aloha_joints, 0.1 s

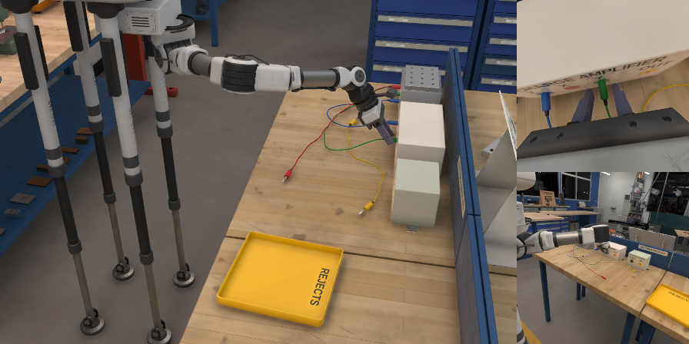R joints 48 100 -103 93 -110 54 57, 912 -32 58, 57 -2 -82, -2 -100 0, 34. Torso joints 646. Base. Camera 845 -1646 971, -17 82 -55, 98 20 -1
[0.837, 1.749, -1.806, 1.626, -1.922, 0.937, 0.997, 0.31, 0.646, 0.000, 0.000, 0.000]

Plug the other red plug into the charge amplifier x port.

[0.840, 1.750, -1.805, 1.626, -1.919, 0.937, 0.994, 0.33, 0.646, 0.000, 0.000, 0.000]
